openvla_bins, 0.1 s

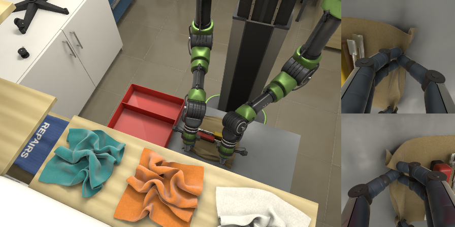R 93 149 1210, 8 48 88, 38 -83 42, 0, tips 0 -7 144, 12 5 145, -12 5 146. L 242 200 1170, 8 46 88, -37 83 -40, 0, tips 0 6 146, 12 -3 148, -12 -5 148. Base. Camera 1183, -8 -48 -88

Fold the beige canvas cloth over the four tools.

128 127 128 127 127 128 0 128 128 128 128 128 128 128 128 128 128 126 128 127 128 128 0 128 128 128 128 128 128 128 128 128 128 128 128
